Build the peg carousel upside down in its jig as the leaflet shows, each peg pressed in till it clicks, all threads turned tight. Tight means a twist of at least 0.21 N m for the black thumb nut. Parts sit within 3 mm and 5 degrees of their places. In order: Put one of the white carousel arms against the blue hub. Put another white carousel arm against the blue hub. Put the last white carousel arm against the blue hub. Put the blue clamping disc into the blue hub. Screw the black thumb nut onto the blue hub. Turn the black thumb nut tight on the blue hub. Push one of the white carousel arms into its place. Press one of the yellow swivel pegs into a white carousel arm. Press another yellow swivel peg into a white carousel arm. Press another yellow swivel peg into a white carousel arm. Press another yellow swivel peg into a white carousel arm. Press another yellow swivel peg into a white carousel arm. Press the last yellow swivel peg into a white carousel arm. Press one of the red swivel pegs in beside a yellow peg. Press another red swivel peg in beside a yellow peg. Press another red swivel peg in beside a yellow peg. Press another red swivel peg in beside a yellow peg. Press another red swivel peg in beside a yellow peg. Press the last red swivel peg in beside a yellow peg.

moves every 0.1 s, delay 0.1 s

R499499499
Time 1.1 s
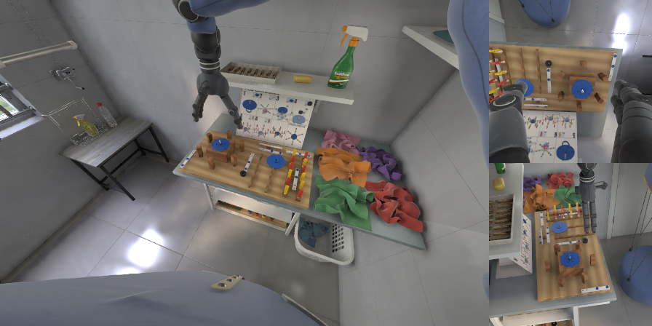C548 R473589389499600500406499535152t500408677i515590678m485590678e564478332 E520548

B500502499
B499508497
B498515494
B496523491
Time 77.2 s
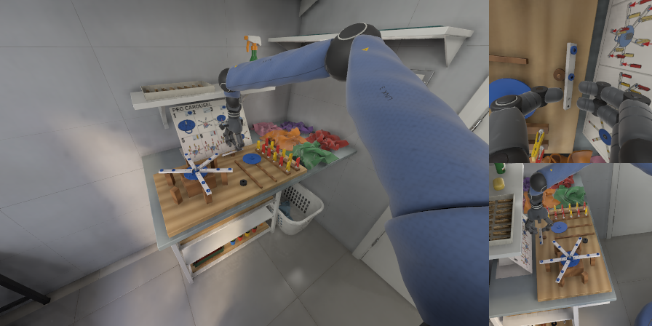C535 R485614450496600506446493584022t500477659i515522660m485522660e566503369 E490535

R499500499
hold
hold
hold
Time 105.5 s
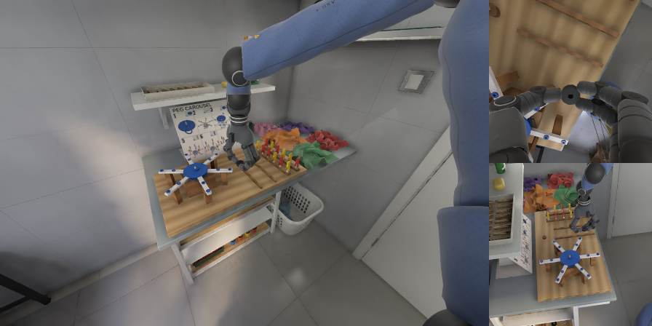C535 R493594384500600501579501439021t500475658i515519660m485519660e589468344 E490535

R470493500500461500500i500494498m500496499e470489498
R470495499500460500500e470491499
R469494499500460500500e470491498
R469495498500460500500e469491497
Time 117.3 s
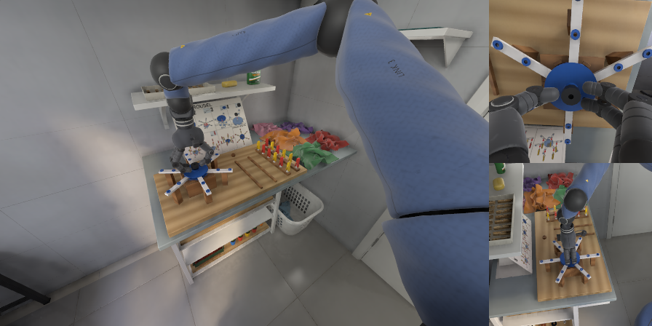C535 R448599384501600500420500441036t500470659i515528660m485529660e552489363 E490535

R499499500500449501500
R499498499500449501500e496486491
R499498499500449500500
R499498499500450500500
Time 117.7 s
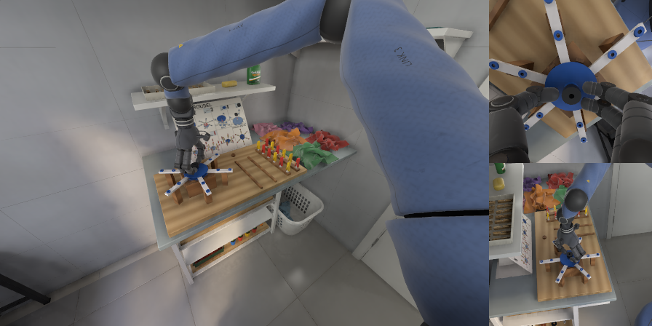C535 R448599384500600500483500402036t500470659i515528660m485529660e550482359 E490535

R499499499499450500500e494486491
R499499499499448500500
R499499499500448500500
R499499499500449501500e493486488
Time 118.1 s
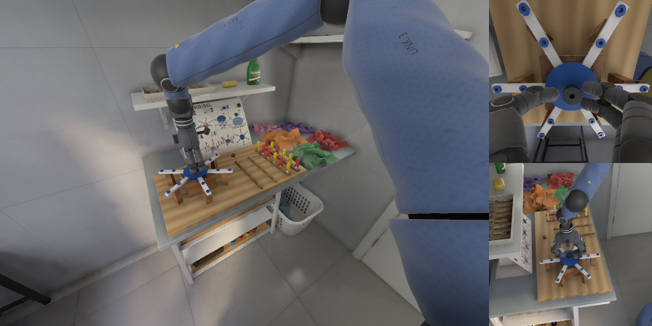C535 R448599384501600499555499416036t500470659i515528660m485529660e547475355 E490535

R499498499499449501500
R499498498499449500500
R499499498500450500500e490485488
R499499499500449501500
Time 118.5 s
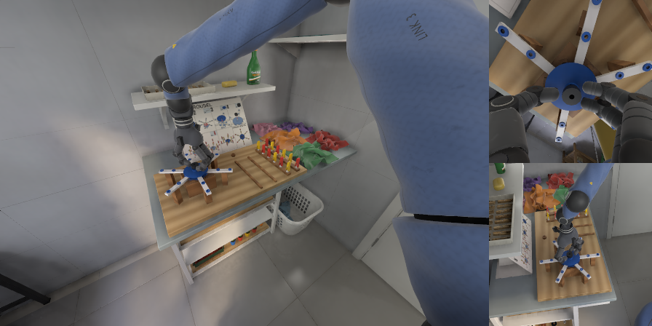C535 R447599384501600499597499475036t500470659i515528660m485529660e543468349 E490535

R499499498499447501500
R500499498499447500500e488485484
R500499499500447500500
R500498499500446501500
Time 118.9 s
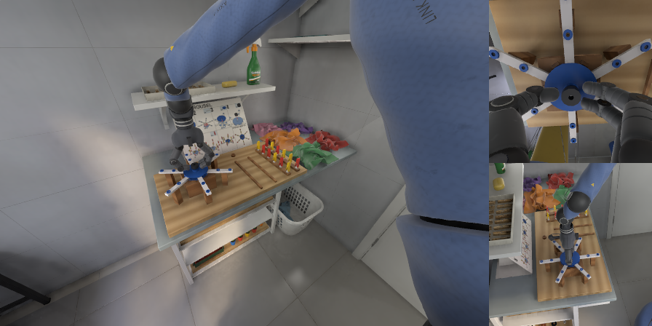C535 R448599384501600500587499550036t500470659i515528660m485529660e539461343 E490535

R500499498499446501500
R500499499499445500500e484486482
R499499499500446500500
R499498498500456500500
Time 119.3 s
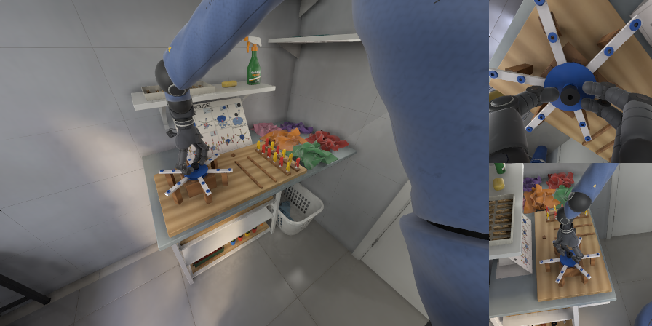C535 R448599384501600500525500597036t500470659i515528660m485529660e533455335 E490535

R500498498500477500500
hold
hold
hold
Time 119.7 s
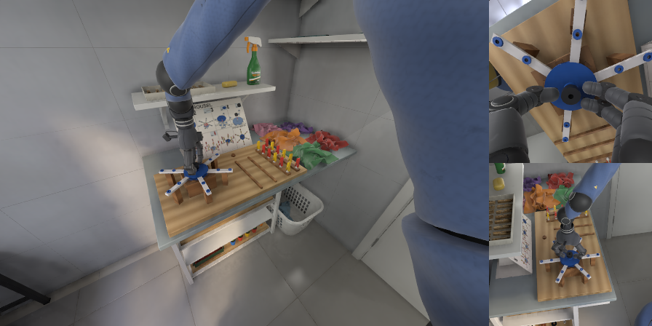C535 R448599384501600500494500600036t500470659i515528660m485529660e530452331 E490535

R499499499500500500500
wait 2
Rt500506500i500495500m500495500
hold
Ri500495500m500495500
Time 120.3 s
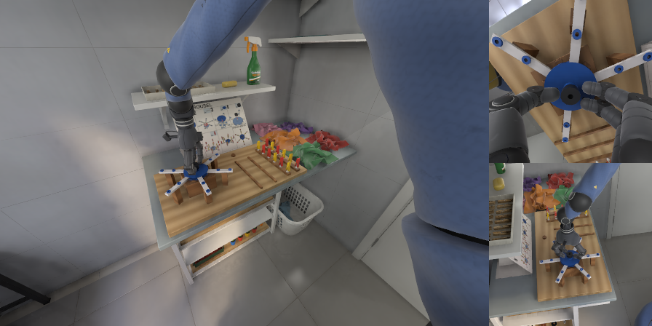C535 R448599384501600500495500600031t500472659i515527660m485527660e530452331 E490535

Rt500498500i500495500m500495500
Ri500495500m500495500
Ri500495500m500495500
R499499499i500495500m500495500
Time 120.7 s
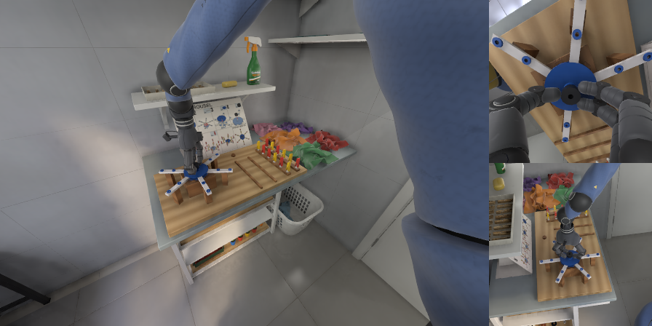C535 R448599384501600500495500600026t500472659i515521660m485521660e530452331 E490535

Ri500495500m500501500
Ri500498500m500501500
Rt500504499i500499499m500498499
Rt500506498i500498498m500496498
hold
Rt500505498i500496498m500496498
Rm500496499
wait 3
R499498498
R498498498500506500500
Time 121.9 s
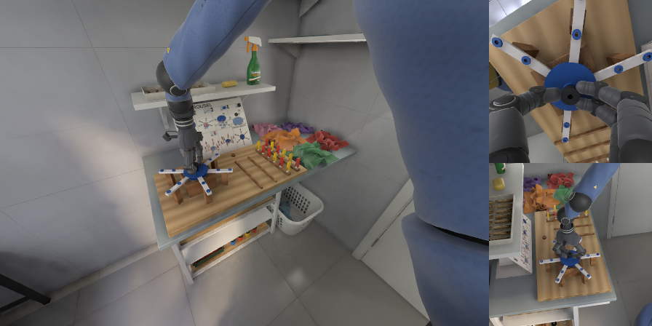C535 R448599384501600500495500600021t500474659i515518660m485519660e530452331 E490535

R498499498500519500500
R499499499500529500500
R499499499501533500500t500505498m500495498
R498499499501534500500i500496498
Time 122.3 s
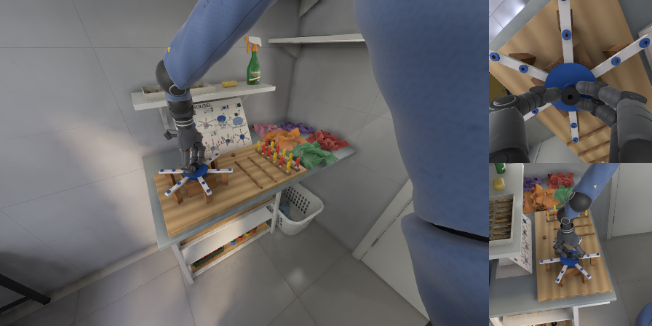C535 R448599384501600499518501598021t500475659i515518660m485519660e532454334 E490535

R499499499501535500500
R499499499500534500500t500505498
R499499499500534499500
R499499499500534499500
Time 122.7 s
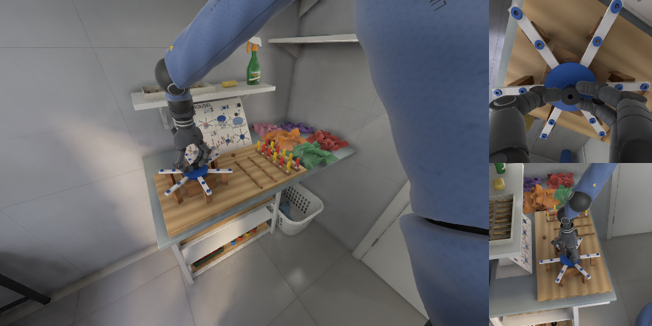C535 R448599384500600500563500578021t500475658i515518660m485519660e537458339 E490535

R499499499501534500500
R499499499501533500500
R499499498501533500500
R499499499501534500500
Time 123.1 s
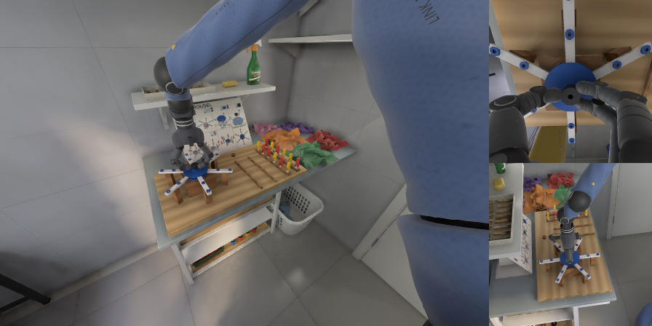C535 R448599384500600500592500539020t500475658i515518660m485519660e541463344 E490535

R499499499500534500500
R499499499500533499500
R499499499500534499500
R499499499501533500500
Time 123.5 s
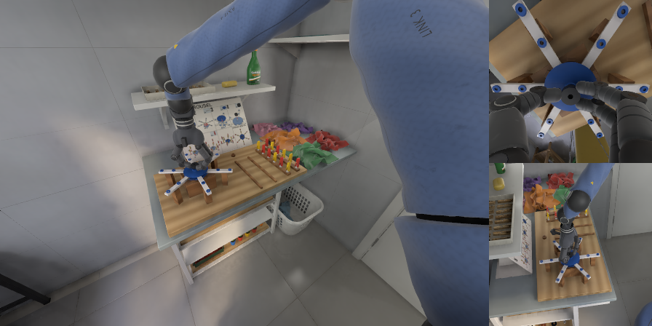C535 R448599384500600500599500490020t500475658i515518660m485519660e544468349 E490535

R499499499501533500500
R499499499501533500500
R500499499500534499500
R500499499500534500500
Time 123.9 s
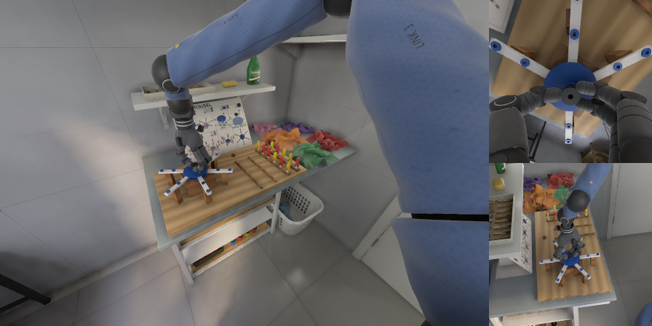C535 R448599384500600500583500444020t500475658i515518660m485519660e547473353 E490535

R499499499501534500500
R500499499501534499500
R499499499500534499500
R499499499500533500500
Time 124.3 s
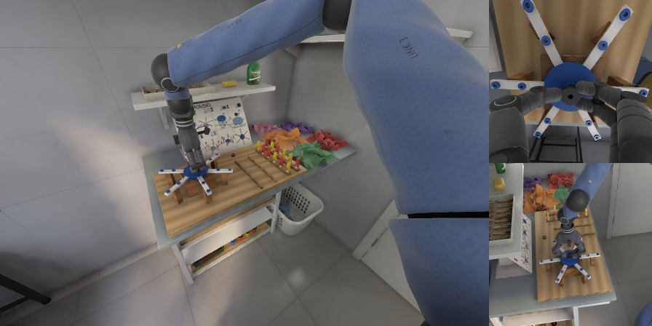C535 R448599384501600501546500411020t500475659i515518660m485519660e549478357 E490535

R499499499500533500500
R500499499500533500500
R499498499501533499500
R500499499501534499500
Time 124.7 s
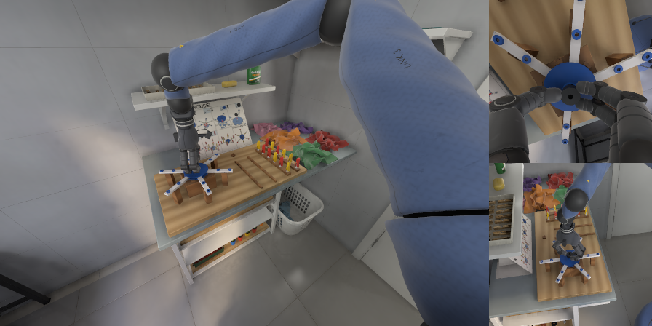C535 R448599384500600500499500400020t500475658i515518660m485519660e551484361 E490535

R499499498501534500500
R500499499500534500500
R499499499500534500500
R499499499501533500500
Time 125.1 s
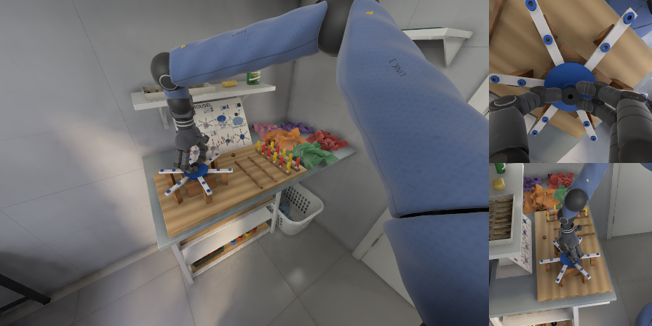C535 R448599384501600500451500413020t500475659i515518660m485519660e552489363 E490535

R499498498501533500500
R499499498500533500500
R499499498500534500500
R499499499500534500500
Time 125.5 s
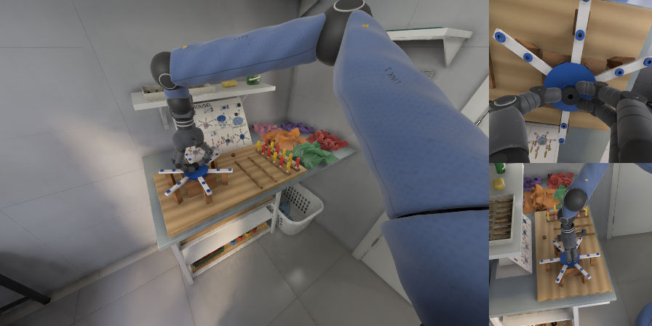C535 R448599384500600500416500446020t500475659i515518660m485519660e553494366 E490535

R499499498501533499500
R499499498501533499500
R499498498501534500500
R500499498500534500500
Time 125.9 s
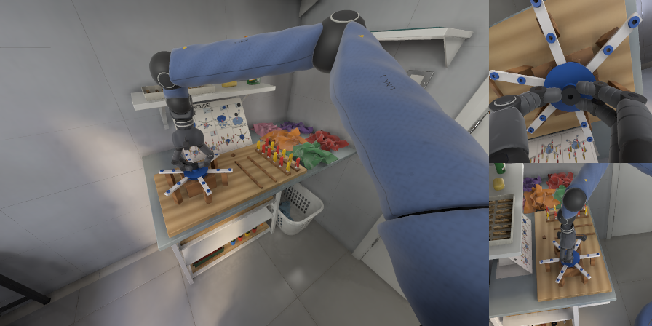C535 R448600384501600500400501492020t500475659i515518660m485519660e553498368 E490535

R500499498500534500500
R499499499501533500500
R499499499501533500500
R499499498500534500500
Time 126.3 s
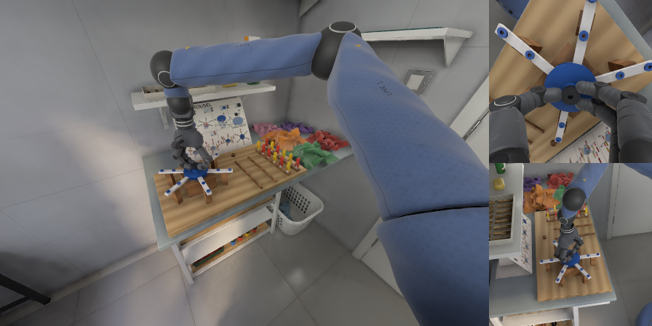C535 R448600384501600500409501541020t500475659i515518660m485519660e554502370 E490535

R499499498500534500500
R499499498500534500500
R499499498501533499500
R499499499501527499500
